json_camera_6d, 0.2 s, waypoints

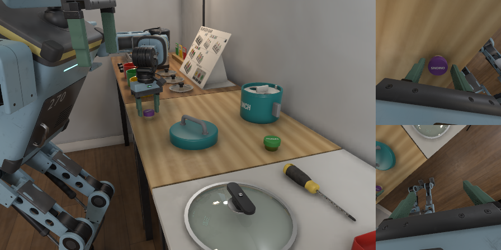R -161 -132 498, 2 90 43, -12 43 -90, 110. L -152 -54 1068, 1 90 43, -82 25 -51, 60. Base. Camera 438, -2 -90 -43
{"right": {"position": [-0.161, -0.132, 0.498], "rotation": [0.993, 0.034, -0.112, -0.116, 0.428, -0.896], "gripper": 0.110}, "left": {"position": [-0.152, -0.054, 1.068], "rotation": [0.567, 0.350, -0.746, -0.824, 0.252, -0.507], "gripper": 0.060}, "base": [0.000, 0.000, 0.000]}

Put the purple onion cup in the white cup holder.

{"right": {"position": [-0.161, -0.132, 0.499], "rotation": [0.993, 0.034, -0.112, -0.116, 0.428, -0.896], "gripper": 0.110}, "left": {"position": [-0.153, -0.053, 1.069], "rotation": [0.568, 0.349, -0.745, -0.823, 0.252, -0.509], "gripper": 0.060}, "base": [0.000, 0.000, 0.000]}
